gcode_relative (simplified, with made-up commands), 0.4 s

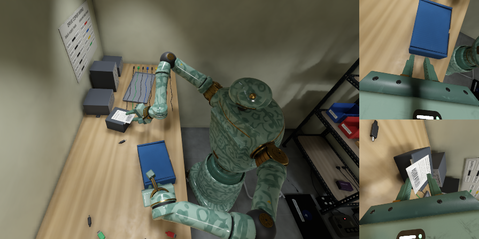R 590 -318 943, 65 -54 -54, 42 -33 84, 40. L 597 139 984, -7 -61 -79, -99 11 0, 25. Base. Camera 696 425 1714, -34 -60 -73, -91 40 10

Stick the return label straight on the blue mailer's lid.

T1 G91 G1 X-0.4 Y0.0 Z0.4 A0.0 B0.0 C0.0 S0.0
